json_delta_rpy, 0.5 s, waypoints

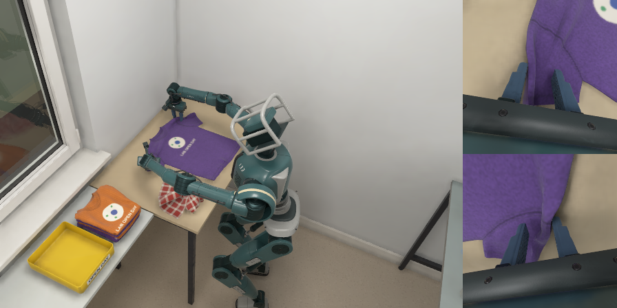R 535 -540 36, -10 -4 -99, 95 -31 -8, 34. L 602 -166 33, 15 -68 -72, -99 -15 -5, 36. Base. Camera 111 1330 1649, 4 -71 -70, -99 -12 7

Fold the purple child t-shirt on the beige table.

{"right": {"position": {"x": 4.8, "y": 1.7, "z": 45.1}, "rotation": {"roll": -0.5, "pitch": -2.8, "yaw": -4.1}, "grip": 0.35}, "left": {"position": {"x": -11.4, "y": 20.3, "z": 43.7}, "rotation": {"roll": 3.0, "pitch": -2.7, "yaw": -4.6}, "grip": 0.35}, "base": {"forward": -0.2, "left": 0.1, "turn_left": 0.0}}
